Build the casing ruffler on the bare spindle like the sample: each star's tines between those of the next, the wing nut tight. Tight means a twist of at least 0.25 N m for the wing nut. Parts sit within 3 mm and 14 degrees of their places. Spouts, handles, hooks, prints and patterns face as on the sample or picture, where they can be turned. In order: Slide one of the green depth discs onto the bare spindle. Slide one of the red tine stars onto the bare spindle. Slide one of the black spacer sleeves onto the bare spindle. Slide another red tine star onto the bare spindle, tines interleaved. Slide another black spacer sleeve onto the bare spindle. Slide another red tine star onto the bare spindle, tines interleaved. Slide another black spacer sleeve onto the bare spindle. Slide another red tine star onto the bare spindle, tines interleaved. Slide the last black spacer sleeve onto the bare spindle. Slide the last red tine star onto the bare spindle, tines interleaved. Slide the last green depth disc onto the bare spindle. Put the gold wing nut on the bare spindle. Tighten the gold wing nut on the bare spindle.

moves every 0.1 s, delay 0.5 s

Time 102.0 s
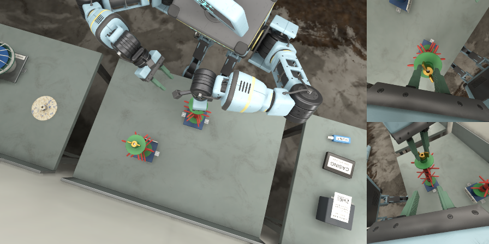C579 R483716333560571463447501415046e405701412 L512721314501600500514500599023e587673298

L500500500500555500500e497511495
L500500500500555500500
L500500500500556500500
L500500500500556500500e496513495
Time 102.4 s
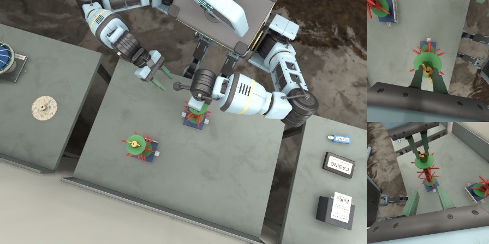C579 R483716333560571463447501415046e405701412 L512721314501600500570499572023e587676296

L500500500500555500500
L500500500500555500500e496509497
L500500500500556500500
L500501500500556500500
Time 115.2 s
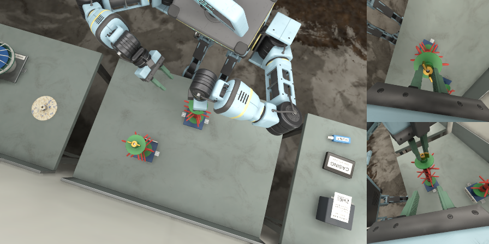C579 R483716333560571463447501415046e405701412 L512721314500600500490500400023e582692291

L500499500500445500500e504486505
L500499500500445500500
L500500500500445500500e504487505
L500500500500445500500
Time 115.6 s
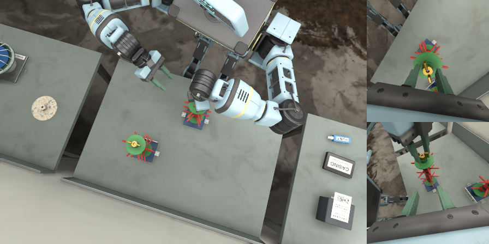C579 R483716333560571463447501415046e405701412 L512722314501600500532500405054e584686293

L500500500500446500500
L500500500500446500500
L500500500500446500500
L500499501500445500500e501488506
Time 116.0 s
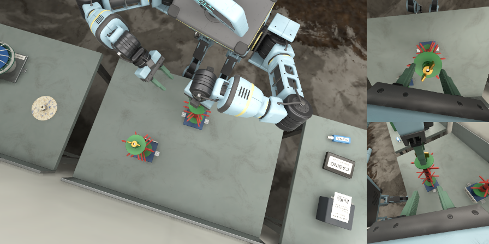C579 R483716333560571463447501415046e405701412 L512722314501600500591499459061e586680294

L500500501500445499500
L500500500500445500500e502485508
L500500499500452500500
L500500500500461500460e501495503
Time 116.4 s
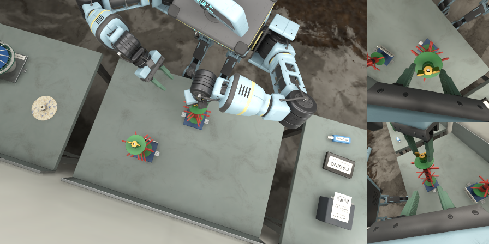C579 R483716333560571463447501415046e405701412 L512722314500600500588500547061e587677296

L500500500500472500460e499502499
L500500500500484500460e498509495
L500500500500496500460
L500500500500506500471
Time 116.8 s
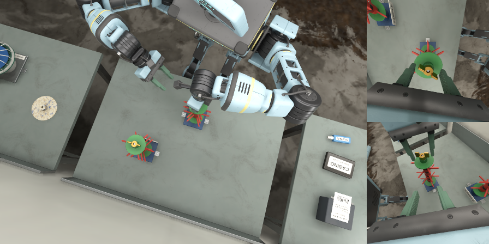C579 R483716333560571463447501415046e405701412 L512721314501600500538500592061e588671299

L500500500500515500500
L500500500500522500500
L500500499500527500500
L500500499500530500500
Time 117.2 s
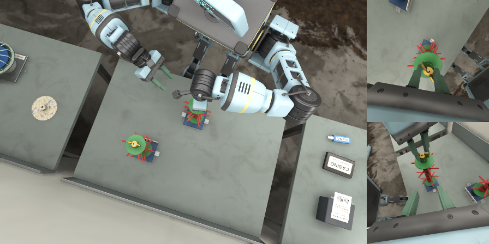C579 R483716333560571463447501415046e405701412 L512722314501600500512500599023e587673298

L500500499500529500500e498505498
L500500500500525500500
L500500500500521500500
L500500499500518500500e499498501
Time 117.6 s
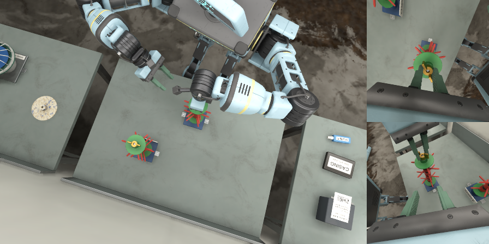C579 R483716333560571463447501415046e405701412 L512722314501600500540500592023e587676296

L500500499500514500500
L500500499500510500500
L500500499500508500500
L500500499500507500500
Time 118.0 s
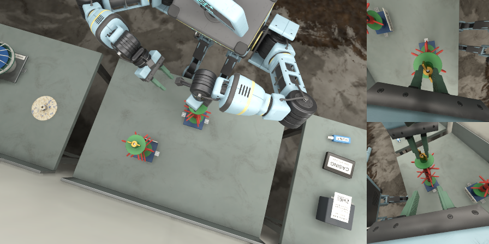C579 R483716333560571463447501415046e405701412 L512722314501600500573500569023e586678295

hold
hold
L500500499499502500540
L500500499499502500540
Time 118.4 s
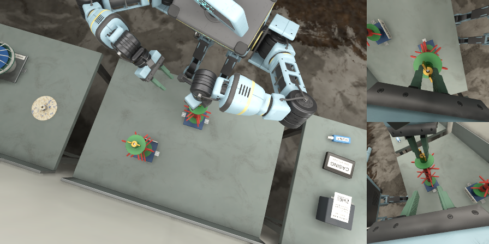C579 R483716333560571463447501415046e405701412 L512722314501600500580499560023e587678296

L499500499500501500540
L499500500500501500533
L500500501
hold
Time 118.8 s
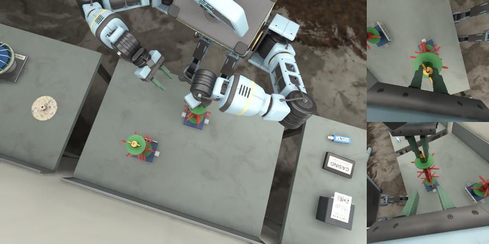C579 R483716333560571463447501415046e405701412 L512722314501600500582500558024e586678295

L500499500
L500494500
L500488500
L503481500
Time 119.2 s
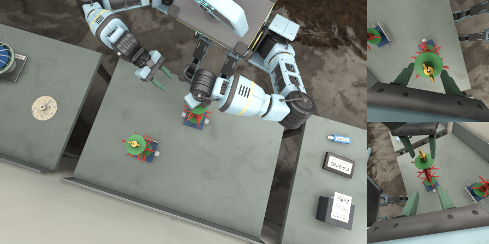C579 R483716333560571463447501415046e405701412 L512722314501600500583500556071e586678295

L507477501e505488506
L516477502
L526480504
L534485505
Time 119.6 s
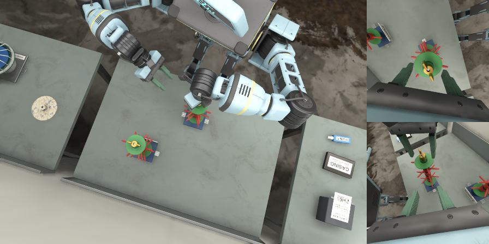C579 R483716333560571463447501415046e405701412 L512719314501600500583500556071e586677296

L536490506
L529494505
L519498503
L509500501
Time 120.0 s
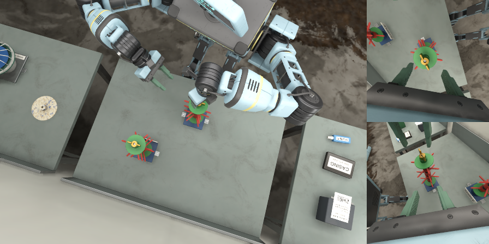C579 R483716333560571463447501415046e405701412 L521709315500600499583500557071e592673298

hold
L500500500
hold
hold
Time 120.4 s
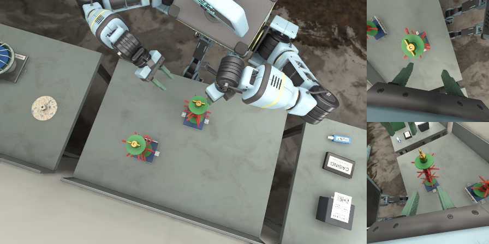C579 R483716333560571463447501415046e405701412 L531706317500600499583500556071e603675298

hold
hold
hold
hold
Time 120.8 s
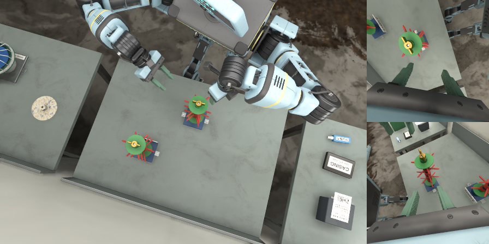C579 R483716333560571463447501415046e405701412 L532706317501600500582500557071e603675298

hold
hold
hold
hold
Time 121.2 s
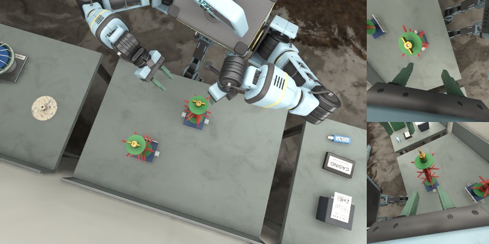C579 R483716333560571463447501415046e405701412 L532706317501600500582500557071e603675298

done
